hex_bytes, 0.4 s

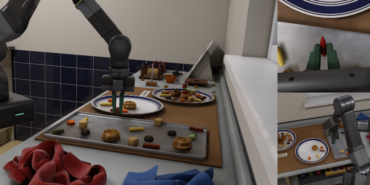R -58 302 1021, 0 100 0, 100 0 0, 11. Base. Camera 356, 1 22 97, 100 -6 0

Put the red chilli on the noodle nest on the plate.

B7D8926B680780FEE0E8B800800800
